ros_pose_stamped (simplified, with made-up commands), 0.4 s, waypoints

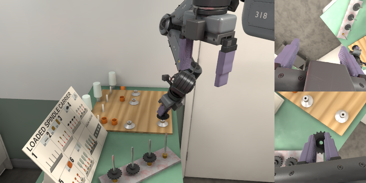R 211 -347 180, 5 -50 -86, -99 -11 0, 22. L 392 -3 538, 0 0 -100, 0 -100 0, 94. Base. Camera 757 310 738, -47 -74 -47, -84 54 -1
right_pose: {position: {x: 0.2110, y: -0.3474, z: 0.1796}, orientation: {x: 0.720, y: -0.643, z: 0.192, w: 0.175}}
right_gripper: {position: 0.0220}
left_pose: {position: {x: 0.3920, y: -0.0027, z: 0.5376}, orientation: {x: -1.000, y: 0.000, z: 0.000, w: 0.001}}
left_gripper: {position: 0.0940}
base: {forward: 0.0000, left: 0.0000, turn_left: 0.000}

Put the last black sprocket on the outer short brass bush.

right_pose: {position: {x: 0.2610, y: -0.2657, z: 0.1920}, orientation: {x: 0.759, y: -0.598, z: 0.203, w: 0.159}}
right_gripper: {position: 0.0122}
left_pose: {position: {x: 0.3920, y: -0.0026, z: 0.5377}, orientation: {x: -1.000, y: 0.000, z: 0.000, w: 0.000}}
base: {forward: 0.0001, left: 0.0002, turn_left: 0.000}
